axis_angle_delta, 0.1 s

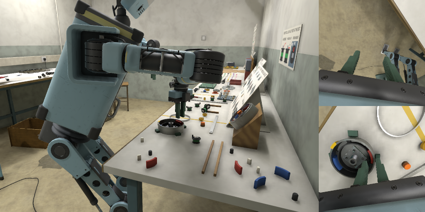R 365 -26 63, 0 -1 -100, 83 56 0, 20. L 265 464 169, -1 -1 -100, 12 -99 0, 58. Base. Camera 189 -965 385, 8 96 -28, 100 -8 0

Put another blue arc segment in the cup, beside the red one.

right position: 2.1 -3.5 1.7; rotation: -0.79 -0.59 0.15 0.4
left position: 0.0 0.0 0.0
base: 0.0 0.0 0.0
